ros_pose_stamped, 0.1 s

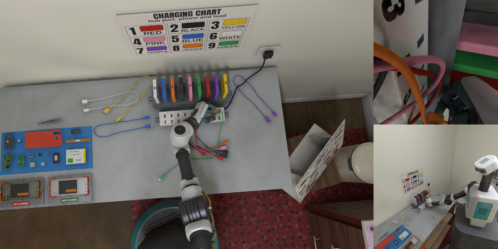R 564 -483 871, -28 -80 -53, 93 -37 6, 2, tips 14 35 106, 18 59 108, 7 45 62, -10 43 56, -22 41 51. Base. Camera 368 -270 2091, 16 -6 -99, -41 -91 -1
pose: {position: {x: 0.5635, y: -0.4826, z: 0.8712}, orientation: {x: 0.731, y: 0.479, z: -0.387, w: 0.295}}
gripper: {position: 0.0016}
thumb: {thumb_x: 0.0140, thumb_y: 0.0354, thumb_z: 0.1057}
index: {index_x: 0.0182, index_y: 0.0590, index_z: 0.1080}
middle: {middle_x: 0.0066, middle_y: 0.0450, middle_z: 0.0622}
ring: {ring_x: -0.0103, ring_y: 0.0432, ring_z: 0.0555}
little: {little_x: -0.0219, little_y: 0.0415, little_z: 0.0507}
base: {forward: 0.0000, left: 0.0000, turn_left: 0.000}

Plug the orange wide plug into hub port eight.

pose: {position: {x: 0.5611, y: -0.4804, z: 0.8630}, orientation: {x: 0.724, y: 0.490, z: -0.382, w: 0.301}}
gripper: {position: 0.0000}
thumb: {thumb_x: 0.0205, thumb_y: 0.0570, thumb_z: 0.0919}
index: {index_x: 0.0231, index_y: 0.0374, index_z: 0.0931}
middle: {middle_x: 0.0067, middle_y: 0.0443, middle_z: 0.0629}
ring: {ring_x: -0.0106, ring_y: 0.0435, ring_z: 0.0553}
little: {little_x: -0.0214, little_y: 0.0414, little_z: 0.0507}
base: {forward: -0.0002, left: -0.0001, turn_left: 0.000}
